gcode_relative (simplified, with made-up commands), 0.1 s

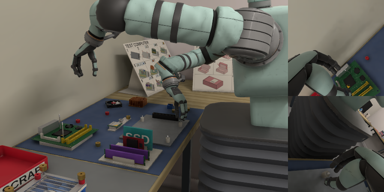R 282 -138 46, -1 0 -100, -63 78 0, 21, tips 12 23 105, 20 56 106, 5 56 106. L 588 10 226, -8 1 -100, -100 6 8, 43, tips 13 -8 105, 20 -63 106, 5 -63 105. Base. Camera 82 979 449, 28 -92 -27, -96 -29 0

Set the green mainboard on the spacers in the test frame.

T1 G91 G1 X14.9 Y-9.4 Z11.7 A-0.1 B0.2 C-3.7 S25.6
T2 G91 G1 X19.1 Y6.4 Z-17.1 A-0.1 B0.7 C-0.7 S29.5
T2 M100 (thumb) 0.5 -3.2 -1.1
T2 M100 (index) 0.0 3.2 -1.0
T2 M100 (middle) 0.0 4.0 -1.0
